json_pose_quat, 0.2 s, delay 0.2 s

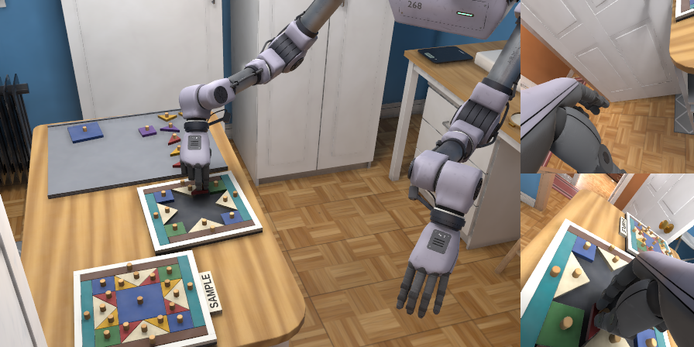R 482 -431 48, 0 -1 -100, 81 58 0, 5, tips 15 36 125, 21 54 125, 5 57 125, -11 40 61, -27 39 55. L 594 186 104, 0 0 -100, -100 0 0, 96, tips 15 12 123, 26 -105 124, 5 -106 125, -16 -106 122, -40 -102 103. Base. Camera 1418 331 894, -70 -44 -56, -54 84 1
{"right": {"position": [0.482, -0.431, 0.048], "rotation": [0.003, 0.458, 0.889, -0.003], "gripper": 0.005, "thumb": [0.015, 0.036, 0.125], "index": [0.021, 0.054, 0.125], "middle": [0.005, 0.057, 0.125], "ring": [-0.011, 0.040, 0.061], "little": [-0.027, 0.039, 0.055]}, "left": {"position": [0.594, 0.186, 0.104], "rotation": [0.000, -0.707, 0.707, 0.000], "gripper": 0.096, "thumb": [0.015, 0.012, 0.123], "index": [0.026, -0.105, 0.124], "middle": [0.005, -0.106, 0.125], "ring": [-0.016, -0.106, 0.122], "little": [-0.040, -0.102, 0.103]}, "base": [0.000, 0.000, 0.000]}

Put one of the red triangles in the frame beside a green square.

{"right": {"position": [0.481, -0.430, 0.047], "rotation": [0.004, 0.433, 0.901, -0.010], "gripper": 0.000, "thumb": [0.015, 0.039, 0.124], "index": [0.021, 0.053, 0.125], "middle": [0.005, 0.056, 0.124]}}
